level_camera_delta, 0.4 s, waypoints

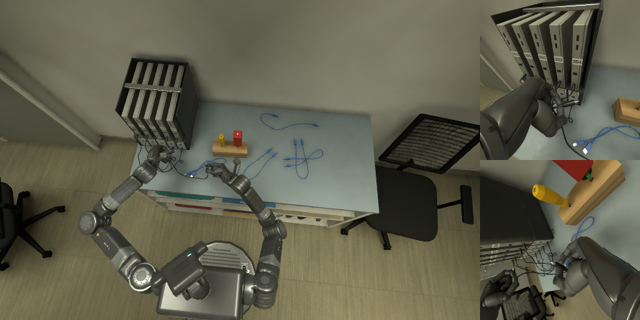R -163 1193 415, -98 9 15, 17 72 67, 0, tips 18 36 106, 19 55 108, 7 45 63, -10 42 56, -22 42 51. L -337 1159 471, 44 86 26, 51 0 -86, 0, tips 18 -36 106, 19 -51 107, 6 -45 63, -11 -43 56, -22 -42 51. Base. Camera 1354, 1 93 36, 100 -1 0

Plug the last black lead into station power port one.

R411551498487500516500t502512494i503489492m500500500r500500500l501500500 L405542516484445482500t501488494i502511493m500500500r500500500l500500500
